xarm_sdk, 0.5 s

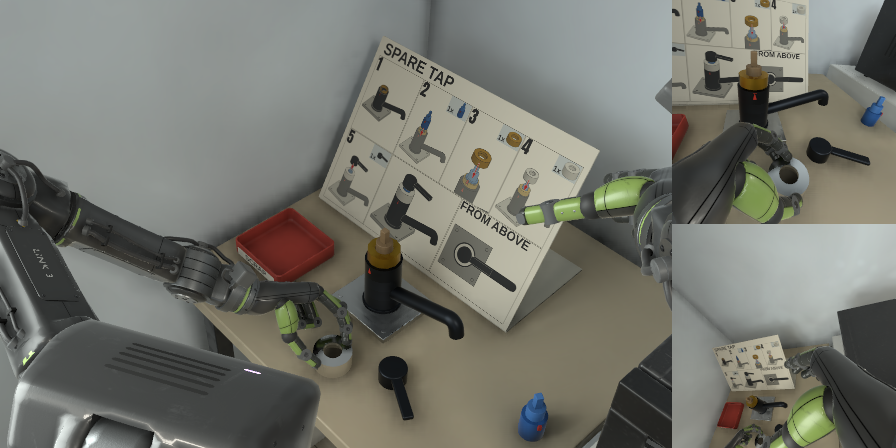R 456 65 492, -17 82 -55, 97 5 -22, 96, tips 15 -12 123, 21 106 124, 4 106 125, -13 107 122, -28 104 102. L 376 360 37, 18 -67 -72, -97 -22 -3, 44, tips 15 -19 124, 24 -73 125, 6 -82 125, -10 -43 56, -22 -42 51. Base. Camera -17 -296 983, 39 62 -68, 84 -54 -1
right.set_servo_cartesian([456.2, 64.7, 492.0, -157.9, -53.9, 75.0])
right.set_gripper_position(850)
right.move_thumb(14.9, -12.0, 123.1)
right.move_index(21.1, 105.6, 124.2)
right.move_middle(3.9, 106.3, 125.3)
right.move_ring(-12.5, 106.7, 121.6)
right.move_little(-28.2, 104.4, 102.2)
left.set_servo_cartesian([375.9, 359.9, 36.6, -177.5, -44.0, -78.8])
left.set_gripper_position(388)
left.move_thumb(14.9, -18.7, 124.1)
left.move_index(23.9, -73.3, 125.3)
left.move_middle(6.0, -81.6, 125.5)
left.move_ring(-10.1, -42.9, 55.7)
left.move_little(-22.0, -41.6, 50.7)
base.move(0.0, 0.0, 0.0)

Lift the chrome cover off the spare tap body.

right.set_servo_cartesian([456.0, 64.5, 492.1, -158.1, -53.9, 75.1])
left.set_servo_cartesian([376.1, 359.9, 29.9, -177.6, -44.1, -78.2])
left.set_gripper_position(266)
left.move_thumb(15.5, -17.9, 124.1)
left.move_index(24.1, -73.8, 125.9)
left.move_middle(5.9, -80.7, 125.5)
left.move_ring(-10.7, -42.4, 56.2)
left.move_little(-21.6, -41.6, 50.7)
base.move(0.0, -0.1, 0.0)
